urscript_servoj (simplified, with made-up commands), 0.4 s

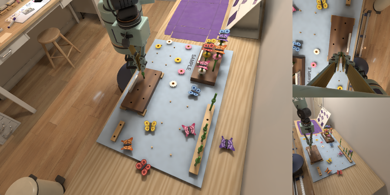R joints -21 30 132 0 18 40, 547 194 954, 0 0 -100, -33 -94 0, 6. Torso joints 158. Base. Camera 1092 349 1531, -53 -17 -83, -7 99 -15
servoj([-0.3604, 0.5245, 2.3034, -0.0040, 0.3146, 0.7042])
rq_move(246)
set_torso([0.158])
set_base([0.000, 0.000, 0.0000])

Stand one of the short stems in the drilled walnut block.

servoj([-0.3609, 0.5353, 2.3116, -0.0041, 0.2954, 0.7050])
rq_move(249)
